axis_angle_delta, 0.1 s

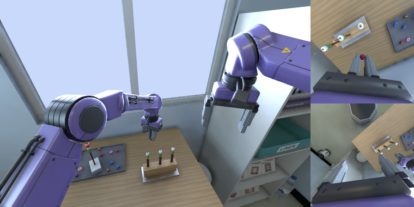R 478 -101 448, 0 0 -100, 0 100 0, 94. L 614 159 199, 0 0 -100, 22 98 0, 17. Base. Camera 138 22 699, 83 21 -51, 24 -97 0

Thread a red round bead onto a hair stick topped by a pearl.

right position: 0.0 0.0 0.0
left position: -1.1 -6.3 3.3; rotation: -0.94 0.32 -0.08 0.2; gripper: 0.0
base: 0.0 0.0 0.0
